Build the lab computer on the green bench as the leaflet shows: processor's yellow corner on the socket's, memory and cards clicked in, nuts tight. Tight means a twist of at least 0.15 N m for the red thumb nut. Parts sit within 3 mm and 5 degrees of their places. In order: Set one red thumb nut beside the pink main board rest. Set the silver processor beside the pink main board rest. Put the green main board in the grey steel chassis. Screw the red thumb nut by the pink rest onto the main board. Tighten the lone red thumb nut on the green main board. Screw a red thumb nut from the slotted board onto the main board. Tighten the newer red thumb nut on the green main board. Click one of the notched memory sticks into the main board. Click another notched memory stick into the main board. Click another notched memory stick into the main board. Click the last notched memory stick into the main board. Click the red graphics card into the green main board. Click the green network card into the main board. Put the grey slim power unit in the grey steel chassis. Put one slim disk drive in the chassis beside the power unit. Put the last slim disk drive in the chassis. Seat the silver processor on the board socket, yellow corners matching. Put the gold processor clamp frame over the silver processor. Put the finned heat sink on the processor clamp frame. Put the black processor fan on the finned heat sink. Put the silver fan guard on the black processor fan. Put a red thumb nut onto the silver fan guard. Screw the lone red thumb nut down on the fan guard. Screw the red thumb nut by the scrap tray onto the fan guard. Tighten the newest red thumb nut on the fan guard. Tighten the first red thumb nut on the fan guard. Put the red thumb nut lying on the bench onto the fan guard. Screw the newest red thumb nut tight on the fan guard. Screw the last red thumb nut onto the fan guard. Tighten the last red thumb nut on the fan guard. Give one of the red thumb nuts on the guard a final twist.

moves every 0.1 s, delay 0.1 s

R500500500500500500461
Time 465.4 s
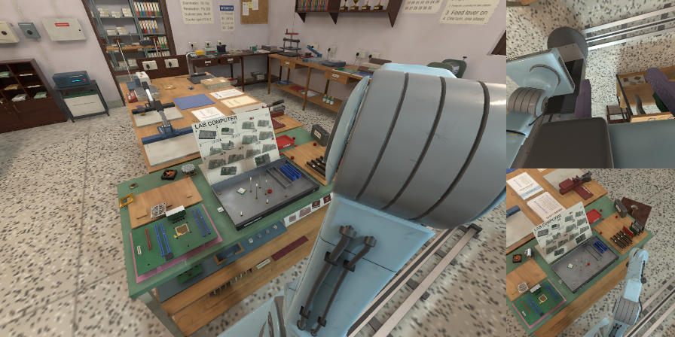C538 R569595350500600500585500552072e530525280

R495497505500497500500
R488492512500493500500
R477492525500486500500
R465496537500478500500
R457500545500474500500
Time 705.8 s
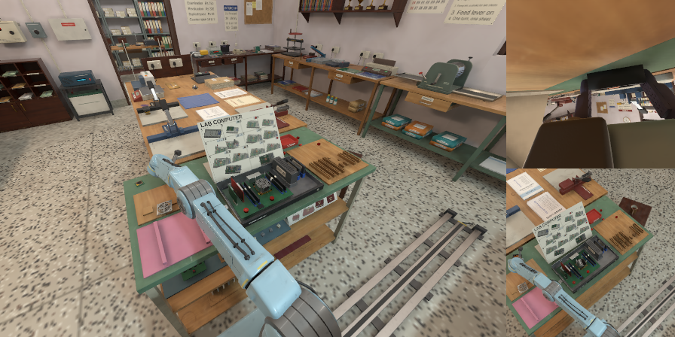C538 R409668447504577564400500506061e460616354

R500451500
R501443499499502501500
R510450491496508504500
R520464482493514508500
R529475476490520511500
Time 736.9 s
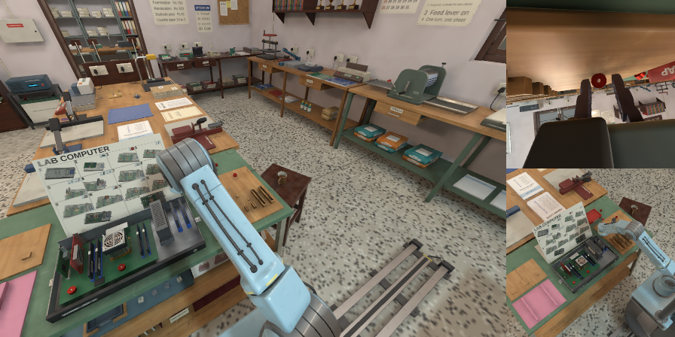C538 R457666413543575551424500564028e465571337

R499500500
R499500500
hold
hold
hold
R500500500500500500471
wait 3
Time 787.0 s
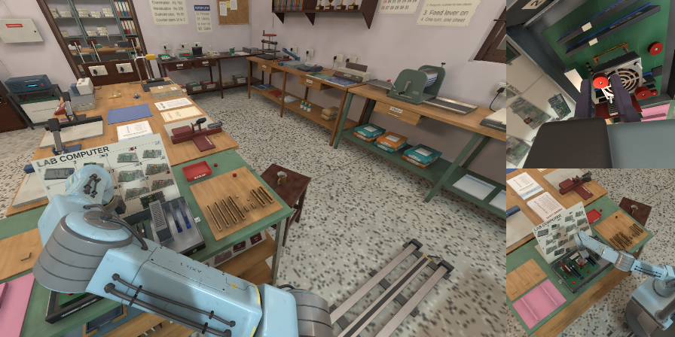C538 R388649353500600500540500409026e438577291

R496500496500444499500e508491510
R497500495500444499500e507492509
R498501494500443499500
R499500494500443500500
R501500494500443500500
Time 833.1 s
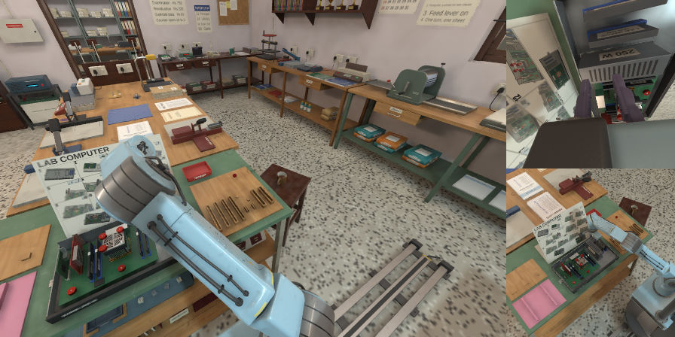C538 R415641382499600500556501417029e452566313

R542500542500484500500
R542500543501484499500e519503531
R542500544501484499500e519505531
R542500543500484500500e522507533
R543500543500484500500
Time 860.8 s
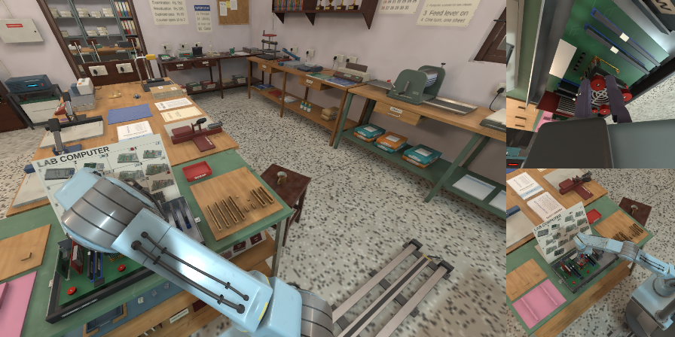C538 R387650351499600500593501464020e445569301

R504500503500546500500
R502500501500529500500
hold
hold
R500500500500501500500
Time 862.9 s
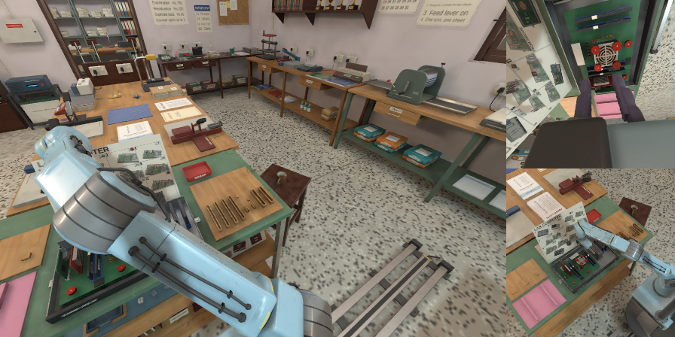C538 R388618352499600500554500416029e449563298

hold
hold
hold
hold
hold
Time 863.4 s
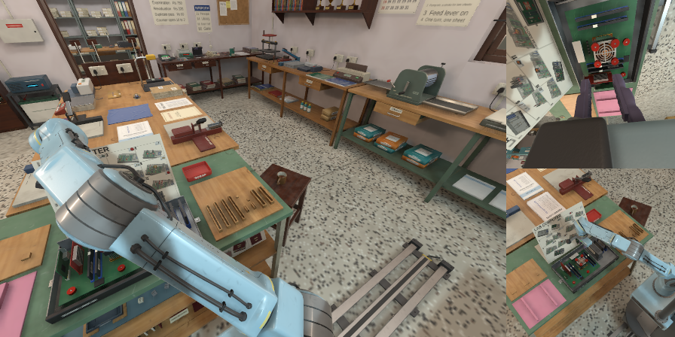C538 R388615352500600500554500416029e449563299

hold
hold
hold
hold
hold
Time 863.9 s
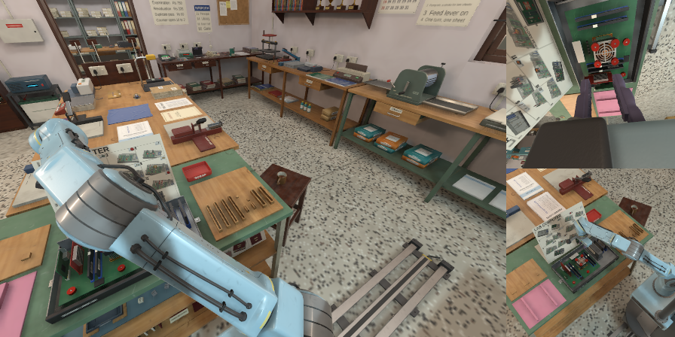C538 R388615352500600500554500416029e449563299

done
